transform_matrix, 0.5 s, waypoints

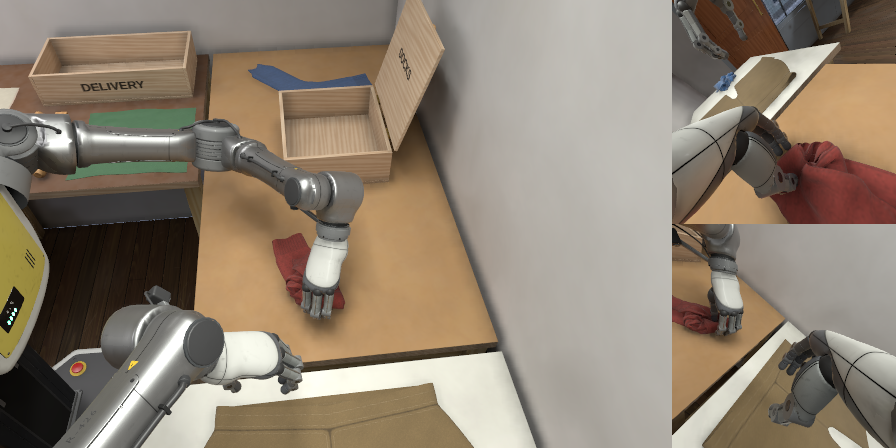R 541 -200 976, 0 0 -100, 99 17 0, 54, tips 13 16 134, 25 85 136, 7 86 135, -11 86 131. L 643 23 828, 0 0 -100, 31 95 0, 36, tips 14 -24 134, 25 -76 135, 6 -76 135, -12 -76 131. Base. Camera 621 -522 1697, 7 65 -76, 100 -9 1
right matrix: -0.169 0.986 0.000 0.541 0.986 0.169 0.000 -0.200 0.000 0.000 -1.000 0.976; gripper: 0.054; thumb: 0.013 0.016 0.134; index: 0.025 0.085 0.136; middle: 0.007 0.086 0.135; ring: -0.011 0.086 0.131
left matrix: -0.951 0.310 0.000 0.643 0.310 0.951 0.003 0.023 0.001 0.003 -1.000 0.828; gripper: 0.036; thumb: 0.014 -0.024 0.134; index: 0.025 -0.076 0.135; middle: 0.006 -0.076 0.135; ring: -0.012 -0.076 0.131
base: 0.000 0.000 0.000

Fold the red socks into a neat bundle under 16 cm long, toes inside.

right matrix: -0.164 0.986 0.001 0.541 0.986 0.164 0.000 -0.199 0.000 0.001 -1.000 0.976; gripper: 0.053; thumb: 0.013 0.015 0.134
left matrix: -0.974 0.227 -0.003 0.642 0.227 0.974 0.006 0.033 0.004 0.005 -1.000 0.882; gripper: 0.041; thumb: 0.014 -0.021 0.134; index: 0.025 -0.080 0.135; middle: 0.006 -0.080 0.135; ring: -0.012 -0.080 0.131
